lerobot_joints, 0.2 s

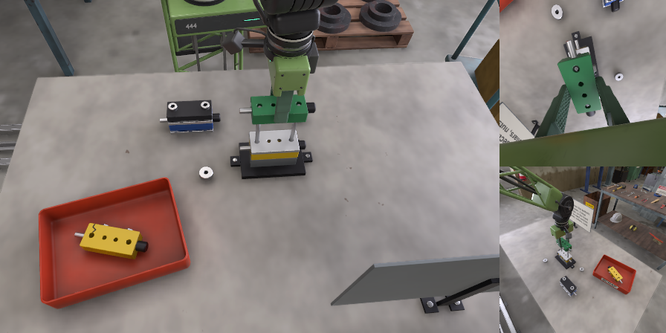R joints -3 26 99 0 54 -80, 810 41 166, 1 0 -100, -99 12 -1, 44. Torso joints 631. Base. Camera 1205 -108 638, -52 13 -85, 21 98 3
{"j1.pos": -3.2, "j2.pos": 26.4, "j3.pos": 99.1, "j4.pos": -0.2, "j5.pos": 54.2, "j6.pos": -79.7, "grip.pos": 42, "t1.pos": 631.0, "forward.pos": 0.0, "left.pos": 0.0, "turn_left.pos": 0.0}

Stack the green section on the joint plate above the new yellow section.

{"j1.pos": -3.2, "j2.pos": 26.5, "j3.pos": 99.2, "j4.pos": -0.2, "j5.pos": 54.0, "j6.pos": -79.7, "grip.pos": 33, "t1.pos": 631.1, "forward.pos": 0.0, "left.pos": -0.2, "turn_left.pos": 0.0}
